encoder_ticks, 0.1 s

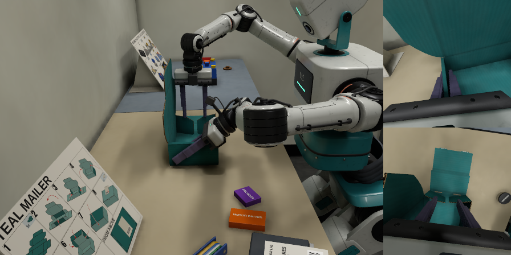R joints 123 22 -119 86 -58 79 -37, 492 -116 885, 1 0 -100, -100 0 -1, 63. L joints 99 32 -109 124 34 -83 99, 539 109 828, 80 3 -59, -3 -100 -9, 12. Torso joints 207. Base. Camera 424 1029 1358, 6 -91 -42, -100 -5 -5
3453,2304,698,3030,1387,2951,1627,63,3169,2412,803,3462,2434,1103,3171,12,207,0,0,2048

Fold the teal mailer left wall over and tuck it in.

3443,2304,693,3033,1382,2941,1625,62,3153,2357,774,3438,2404,1041,3186,1,206,0,0,2048
